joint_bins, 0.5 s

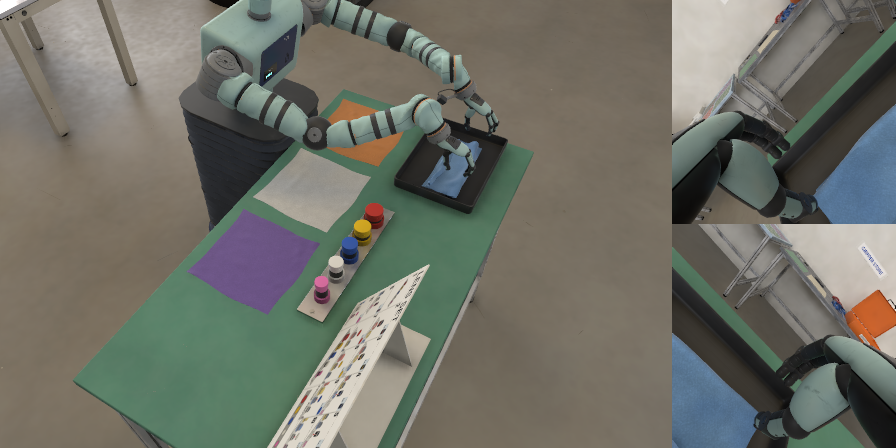R joints 79 10 -23 52 37 -84 58, 735 -37 87, 12 0 -99, 99 2 12, 40, tips 13 13 104, 17 66 105, 4 66 105. L joints 77 36 -45 68 60 -80 67, 728 155 87, 13 0 -99, -99 -2 -13, 52, tips 12 -7 105, 17 -72 106, 3 -72 105. Torso joints 185. Base. Camera 982 -1135 1103, -33 56 -76, 87 50 0

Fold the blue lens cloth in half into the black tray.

134 131 135 145 135 105 134 126 128 128 128 128 128 128 128 128 128 137 136 131 142 139 111 136 165 128 128 128 128 128 128 128 128 128 112 128 128 128
